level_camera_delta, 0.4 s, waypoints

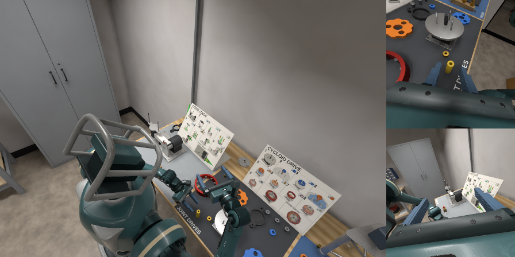R 111 690 479, -40 7 92, 92 2 39, 110. L 53 1001 484, 65 62 -44, -56 0 -83, 44. Base. Camera 1088, 3 67 74, 100 -5 0

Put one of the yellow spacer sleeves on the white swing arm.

R500500500 L526539481501500501489 B500500500
